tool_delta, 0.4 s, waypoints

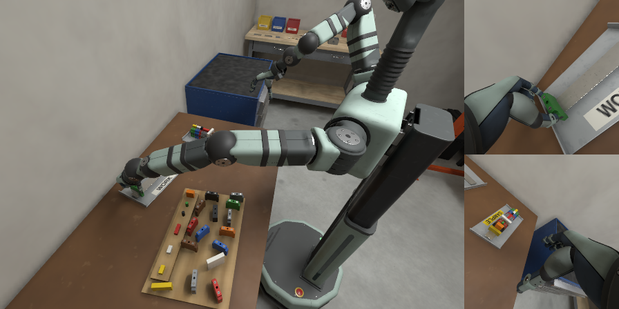R 151 440 888, 0 100 0, -82 0 58, 81, tips 13 -10 103, 18 89 104, 3 89 105, -11 90 102. L -338 665 520, 4 100 8, 90 0 -45, 28, tips 13 -11 104, 12 -65 105, 5 -38 53, -8 -36 47. Base. Camera 718, 3 68 74, 100 -5 0

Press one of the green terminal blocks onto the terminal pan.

R500500500 L500500500500500500511t500506500i500491500m500500505r500501504 B500500500
